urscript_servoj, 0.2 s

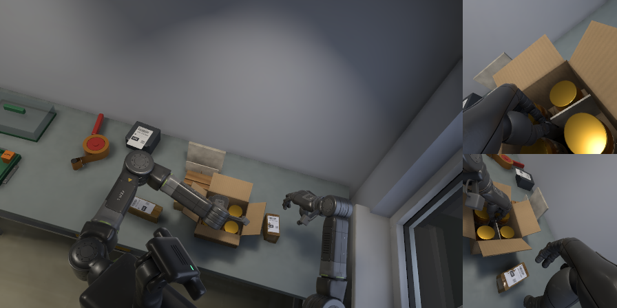R joints 92 32 -60 67 96 -84 -32, 598 -153 261, 0 0 -100, 39 92 0, 55, tips 15 12 125, 24 82 126, 6 82 126, -10 40 66, -21 39 59. L joints 96 24 -102 106 48 -92 112, 517 82 92, 7 2 -100, -90 -43 -7, 0, tips 16 -40 125, 16 -54 126, 6 -45 62, -10 -43 56, -22 -41 51. Torso joints 244. Base. Camera -179 -203 1387, 58 25 -77, 57 -81 16
servoj([1.5995, 0.5549, -1.0427, 1.1688, 1.6781, -1.4652, -0.5665]) # right
rq_move(108) # right
set_thumb([0.015, 0.012, 0.125]) # right
set_index([0.024, 0.082, 0.126]) # right
set_middle([0.006, 0.082, 0.126]) # right
set_ring([-0.010, 0.040, 0.066]) # right
set_little([-0.021, 0.039, 0.059]) # right
servoj([1.6755, 0.4207, -1.7872, 1.8566, 0.8448, -1.6028, 1.9508]) # left
rq_move(255) # left
set_thumb([0.016, -0.040, 0.125]) # left
set_index([0.016, -0.054, 0.126]) # left
set_middle([0.006, -0.045, 0.062]) # left
set_ring([-0.010, -0.043, 0.056]) # left
set_little([-0.022, -0.041, 0.051]) # left
set_torso([0.244])
set_base([0.000, 0.000, 0.0000])

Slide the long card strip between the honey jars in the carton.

servoj([1.5998, 0.5544, -1.0427, 1.1678, 1.6782, -1.4655, -0.5668]) # right
set_index([0.024, 0.083, 0.126]) # right
servoj([1.6663, 0.4202, -1.7915, 1.8526, 0.8349, -1.5970, 1.9533]) # left
set_thumb([0.018, -0.050, 0.122]) # left
set_index([0.018, -0.044, 0.123]) # left
set_ring([-0.011, -0.044, 0.055]) # left
set_base([0.000, 0.000, -0.0002])
